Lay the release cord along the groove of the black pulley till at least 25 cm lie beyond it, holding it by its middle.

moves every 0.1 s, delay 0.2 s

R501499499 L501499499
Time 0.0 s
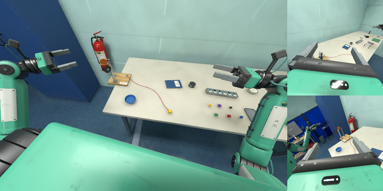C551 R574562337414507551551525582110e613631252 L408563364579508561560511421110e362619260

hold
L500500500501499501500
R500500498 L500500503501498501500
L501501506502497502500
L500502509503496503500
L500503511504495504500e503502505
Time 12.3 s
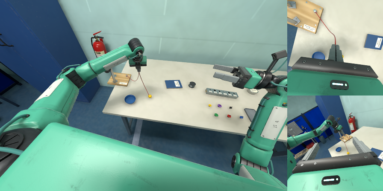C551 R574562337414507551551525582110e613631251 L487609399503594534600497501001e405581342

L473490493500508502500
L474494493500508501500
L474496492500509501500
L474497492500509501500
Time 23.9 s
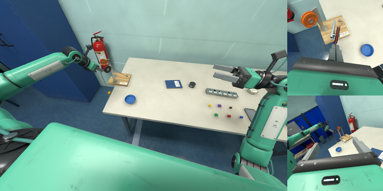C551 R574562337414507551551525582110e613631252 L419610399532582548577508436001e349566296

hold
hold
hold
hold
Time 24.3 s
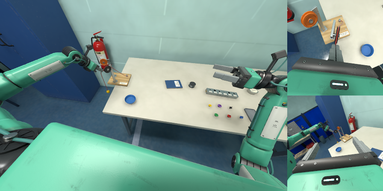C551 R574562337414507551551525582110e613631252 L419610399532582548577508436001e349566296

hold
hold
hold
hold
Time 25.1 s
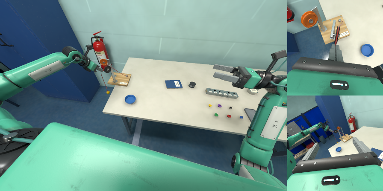C551 R574562337414507551551525582110e613631252 L419610399532582548577508436001e349566296

hold
hold
L500498498500500500524
hold
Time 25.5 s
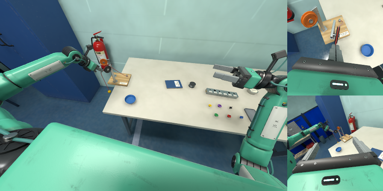C551 R574562337414507551551525582110e613631252 L419610399532582548577508436001e349566296

hold
L501499499
L501499499501500500515
L496495494
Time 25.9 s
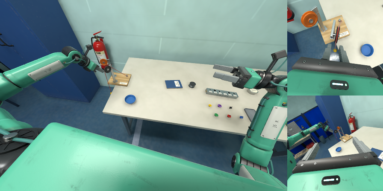C551 R574562337414507551551525582110e613631252 L419610399532582548577508436025e349566296

L490489487500500501518
L485481480499500501500
L481474476498500501514
L479471474497500502500
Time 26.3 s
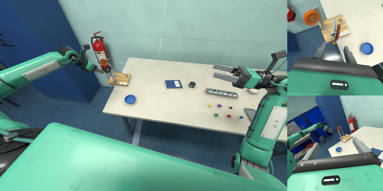C551 R574562337414507551551525582110e613631252 L416607396531582548577508436058e347563293

L479470474495500503512
L481470476495500503500
L482471477496501503506
L485476480496501502500
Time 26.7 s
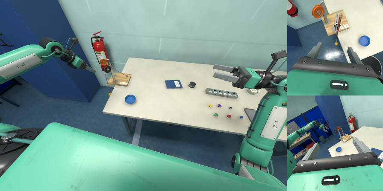C551 R574562337414507551551525582110e613631252 L407595385528585544577508436084e343555283

L489482485497500501500
L494489491
L498495496499500501500
hold
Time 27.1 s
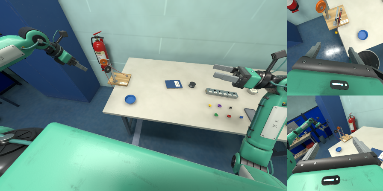C551 R574562337414507551551525582110e613631252 L401586378526588540576507436090e341549276

hold
hold
hold
hold
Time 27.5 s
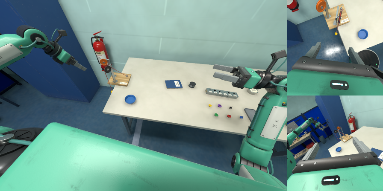C551 R574562337414507551551525582110e613631252 L400586378525588539576507435090e341549276

hold
hold
hold
hold
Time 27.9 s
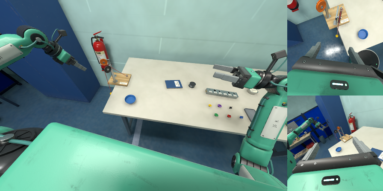C551 R574562337414507551551525582110e613631252 L400586378525588539576507435090e341549276

hold
hold
hold
hold
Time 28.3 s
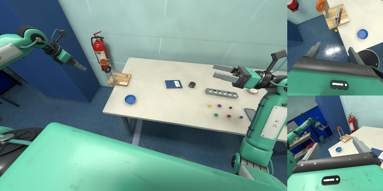C551 R574562337414507551551525582110e613631252 L400586378525588539576507435090e341549276

hold
hold
hold
hold
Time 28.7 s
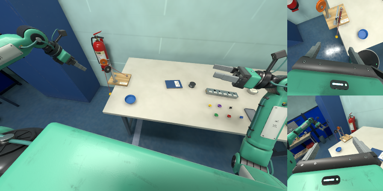C551 R574562337414507551551525582110e613631252 L400586378525588539576507435090e341549276

hold
hold
hold
hold
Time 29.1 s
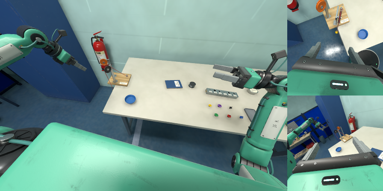C551 R574562337414507551551525582110e613631252 L400586378525588539576507435090e341549276

hold
hold
hold
hold
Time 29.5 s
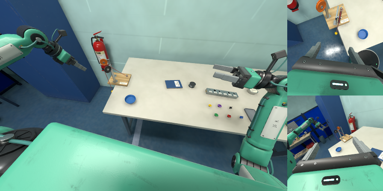C551 R574562337414507551551525582110e613631252 L400586378525588539576507435090e341549276

hold
hold
hold
hold
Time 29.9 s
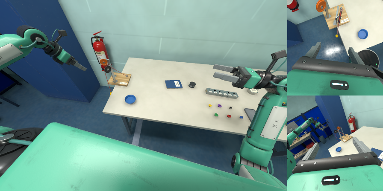C551 R574562337414507551551525582110e613631252 L400586378525588539576507435090e341549276

hold
hold
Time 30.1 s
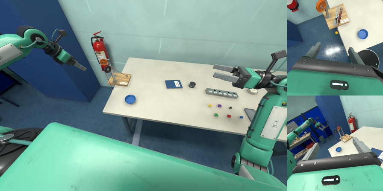C551 R574562337414507551551525582110e613631252 L400586378525588539576507435090e341549276

hold
hold
hold
hold
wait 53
done
